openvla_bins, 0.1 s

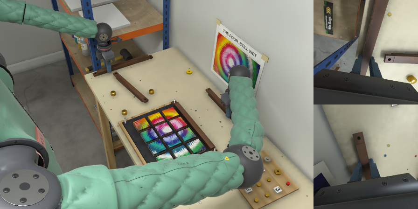R 322 39 1405, 1 72 69, -88 33 -33, 21. L -246 -182 1638, 1 72 69, 47 61 -64, 21. Base. Camera 1029, -1 -72 -70

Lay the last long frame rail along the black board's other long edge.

128 120 120 128 128 128 0 128 122 120 129 129 130 1 128 128 128
